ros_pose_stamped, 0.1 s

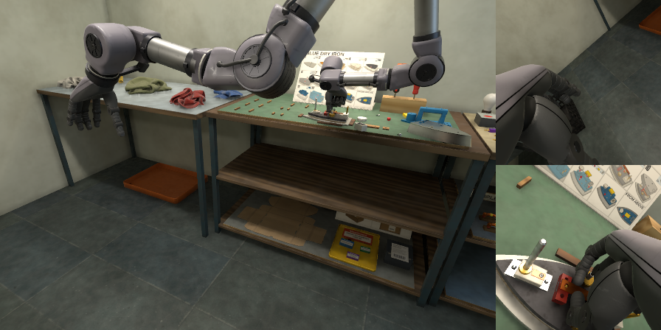R 266 -417 827, -1 2 -100, -5 -100 -1, 1, tips 16 34 108, 22 56 110, 5 45 63, -12 43 56, -28 40 51. L 592 425 925, 0 0 -100, -100 0 0, 96, tips 15 12 123, 26 -105 124, 5 -106 125, -16 -106 122, -40 -102 103. Base. Camera -62 798 1141, 48 -77 -43, -85 -53 1
right_pose: {position: {x: 0.2661, y: -0.4173, z: 0.8273}, orientation: {x: -1.000, y: 0.024, z: 0.003, w: 0.008}}
right_gripper: {position: 0.0014}
right_thumb: {thumb_x: 0.0155, thumb_y: 0.0342, thumb_z: 0.1085}
right_index: {index_x: 0.0217, index_y: 0.0564, index_z: 0.1098}
right_middle: {middle_x: 0.0050, middle_y: 0.0448, middle_z: 0.0626}
right_ring: {ring_x: -0.0118, ring_y: 0.0429, ring_z: 0.0560}
right_little: {little_x: -0.0277, little_y: 0.0398, little_z: 0.0513}
left_pose: {position: {x: 0.5923, y: 0.4247, z: 0.9246}, orientation: {x: -0.707, y: 0.707, z: 0.000, w: 0.000}}
left_gripper: {position: 0.0960}
left_thumb: {thumb_x: 0.0150, thumb_y: 0.0120, thumb_z: 0.1231}
left_index: {index_x: 0.0259, index_y: -0.1054, index_z: 0.1244}
left_middle: {middle_x: 0.0050, middle_y: -0.1062, middle_z: 0.1253}
left_ring: {ring_x: -0.0161, ring_y: -0.1063, ring_z: 0.1217}
left_little: {little_x: -0.0397, little_y: -0.1020, little_z: 0.1032}
base: {forward: 0.0000, left: 0.0000, turn_left: 0.000}

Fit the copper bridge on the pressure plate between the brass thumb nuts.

right_pose: {position: {x: 0.2662, y: -0.4173, z: 0.8274}, orientation: {x: -1.000, y: 0.024, z: 0.003, w: 0.008}}
right_gripper: {position: 0.0025}
right_thumb: {thumb_x: 0.0148, thumb_y: 0.0327, thumb_z: 0.1084}
right_index: {index_x: 0.0217, index_y: 0.0575, index_z: 0.1096}
right_ring: {ring_x: -0.0117, ring_y: 0.0430, ring_z: 0.0560}
right_little: {little_x: -0.0275, little_y: 0.0399, little_z: 0.0512}
base: {forward: 0.0002, left: 0.0001, turn_left: 0.000}
